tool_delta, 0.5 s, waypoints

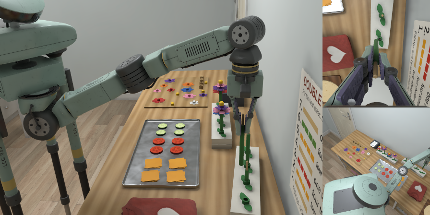R 187 402 765, -1 100 0, 98 1 -21, 9. Base. Camera 1479, -3 40 92, 100 7 0

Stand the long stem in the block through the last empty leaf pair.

R508526586499500499497 B500500500
